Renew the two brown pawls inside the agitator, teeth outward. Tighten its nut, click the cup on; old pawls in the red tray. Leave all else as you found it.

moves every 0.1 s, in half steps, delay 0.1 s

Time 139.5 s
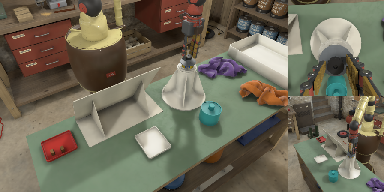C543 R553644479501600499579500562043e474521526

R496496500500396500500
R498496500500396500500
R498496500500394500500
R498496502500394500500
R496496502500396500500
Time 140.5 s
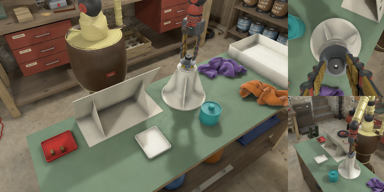C543 R553644479500600500412500547043e474521525

R496498502500396498500
R496496500500394498500
R496496500500402500500
R498496500500440500500
R498498502500478500500
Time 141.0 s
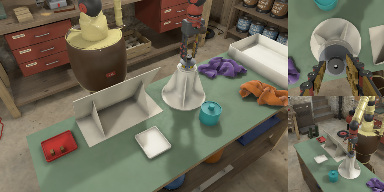C543 R552644479500600499410500457043e474521525

hold
R496496500500502500460
R496496500500502500460
R496496500500500500460
hold
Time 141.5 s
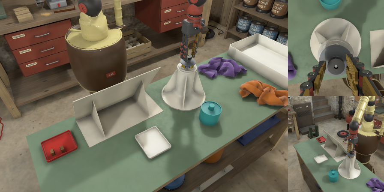C543 R552644479500600499411500454041e474521525

R498496502500500500461
hold
hold
hold
R496496500500508498500
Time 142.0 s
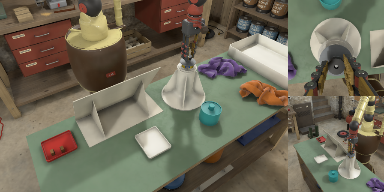C543 R553644479500600499411500454032e474521525

R496496500500544498500
R498496500500584500500
R498496500500602500500
R496496502500604500500
R496496502500604500500
